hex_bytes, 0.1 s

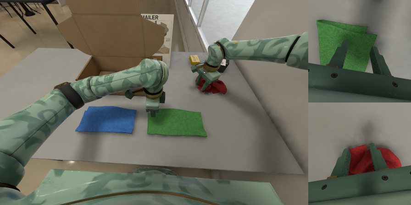R 268 439 412, 1 100 1, -41 -1 91, 40. L -2 411 236, 1 100 0, 5 0 100, 46. Base. Head 3 56. Camera 474, 0 83 56, 100 0 0

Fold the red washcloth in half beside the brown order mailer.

80380481B7FB80E800A3E80080080080080080095D800800800800800
